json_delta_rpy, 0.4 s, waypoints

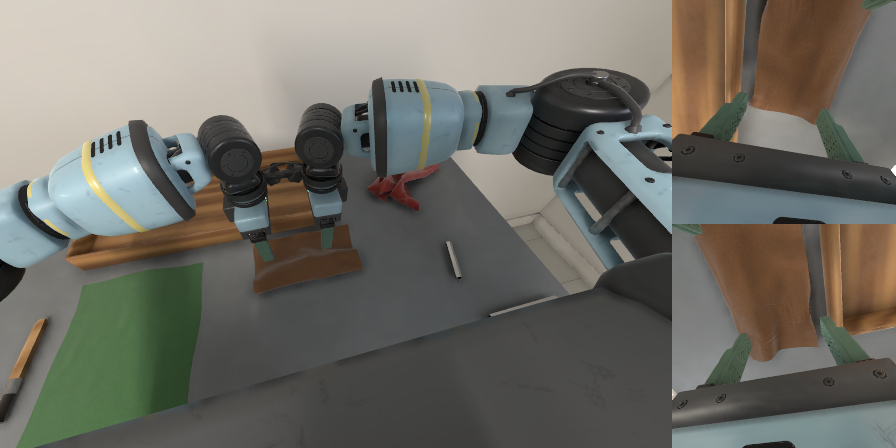R 486 -71 80, 0 4 -100, 100 -1 0, 82. L 485 44 81, 0 -3 -100, -100 1 0, 82. Base. Head -14 52. Camera 161 -19 498, 60 -15 -78, -25 -97 0

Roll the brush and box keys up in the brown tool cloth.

{"right": {"position": {"x": -45.6, "y": -4.2, "z": -21.2}, "rotation": {"roll": 2.4, "pitch": -0.3, "yaw": 0.0}}, "left": {"position": {"x": -46.1, "y": -20.9, "z": -20.3}, "rotation": {"roll": -2.2, "pitch": 0.3, "yaw": 0.0}}, "base": {"forward": 0.1, "left": 0.0, "turn_left": 0.0}}
